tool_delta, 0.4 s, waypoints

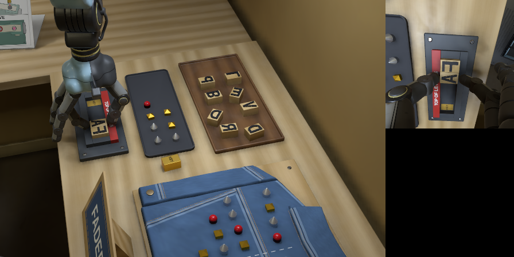R -239 851 1025, 0 100 0, -97 0 -25, 39, tips 0 -33 176, 30 95 176, 0 29 178, -30 96 176. Camera 873, -2 65 76, 100 2 0

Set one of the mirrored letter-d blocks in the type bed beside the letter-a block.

R502493479500500499511t500496500i500526484m500506500r500526483
